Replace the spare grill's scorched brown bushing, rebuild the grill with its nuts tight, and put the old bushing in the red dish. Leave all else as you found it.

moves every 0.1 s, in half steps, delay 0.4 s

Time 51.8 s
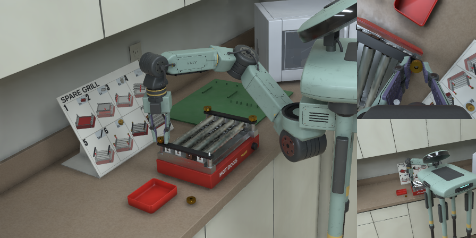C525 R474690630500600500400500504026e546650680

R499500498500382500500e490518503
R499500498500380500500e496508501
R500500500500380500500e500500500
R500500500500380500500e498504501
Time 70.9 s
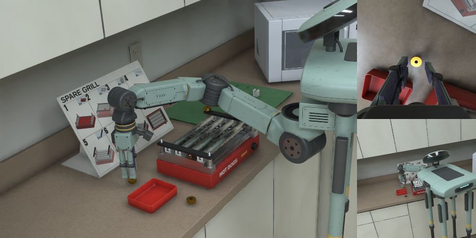C525 R449706616500600499523501597038e520665667

R574462502500518500500e548468531
R591482502500518500500e560474544
R603492501499520498500
R610500503499520498500
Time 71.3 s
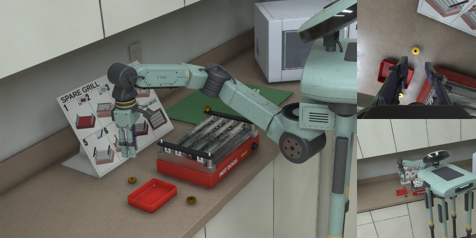C525 R453688616500600500533500595038e524656666

R608502503499518498500
R597502503499518498500
R576500501499518496500
R552504500499514496500
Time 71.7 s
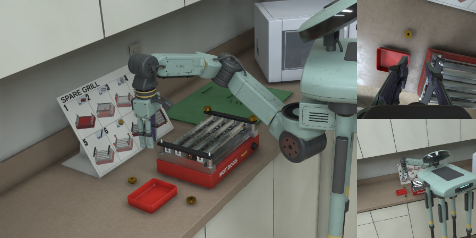C525 R472685616499600500545500589038e537652676

R529506499499510498500
R513504500499506498500
hold
R500500500
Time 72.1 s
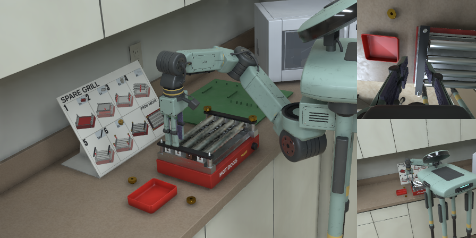C525 R490685616499600500556500583038e548650682

hold
R500502500
R500508500
R500516500
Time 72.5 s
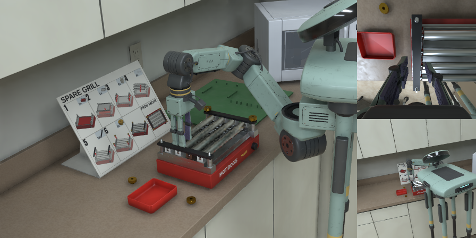C525 R493685616500600500559500581038e549650682

R500526500
R500530500e504506505
R500526500
R500520500
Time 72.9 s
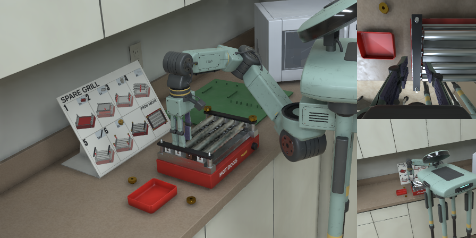C525 R493686616500600500559500581038e549651683

R500512500
hold
hold
R500498500500500500462
